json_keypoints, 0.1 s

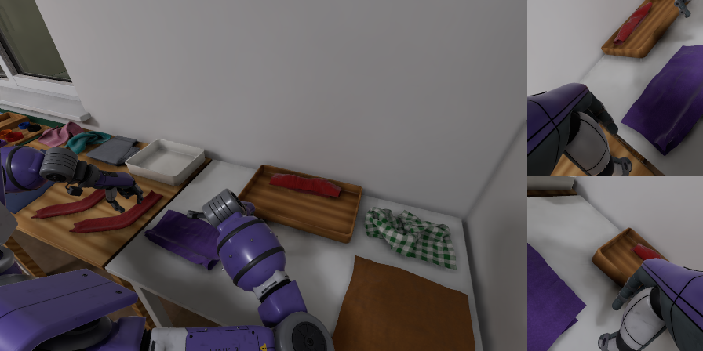R 516 -175 861, 1 0 -100, 98 18 1, 22, tips 15 21 125, 15 72 125, 7 43 74, -10 40 66. L 458 174 892, 0 0 -100, -91 43 0, 22, tips 15 -21 124, 15 -73 125, 6 -43 74, -10 -40 66. Base. Camera 71 -467 1468, 72 34 -61, 41 -91 -3
{"right": {"points": [515.2, -175.1, 981.1, 495.5, -179.2, 861.0, 536.7, -171.8, 861.3], "thumb": [15.0, 20.8, 124.8], "index": [15.2, 72.2, 125.3], "middle": [6.6, 43.2, 74.1], "ring": [-9.9, 39.8, 66.1]}, "left": {"points": [457.6, 174.4, 1011.7, 439.3, 183.0, 891.6, 477.0, 165.3, 891.8], "thumb": [15.5, -21.4, 124.0], "index": [15.5, -73.0, 125.1], "middle": [5.9, -43.2, 74.5], "ring": [-9.8, -40.1, 65.8]}, "base": [0.0, 0.0, 0.000]}

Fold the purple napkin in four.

{"right": {"points": [516.1, -172.1, 979.1, 496.7, -177.4, 859.0, 537.4, -167.5, 859.3], "thumb": [14.9, 20.4, 124.8], "index": [15.0, 72.7, 125.3], "ring": [-9.9, 39.8, 66.2]}, "left": {"points": [457.6, 174.4, 1011.7, 439.0, 183.1, 891.6, 477.3, 165.1, 891.8], "thumb": [15.4, -21.1, 124.2], "index": [15.4, -72.6, 125.1], "middle": [5.8, -43.4, 74.8], "ring": [-9.8, -40.3, 65.6]}, "base": [0.1, -0.1, 0.000]}
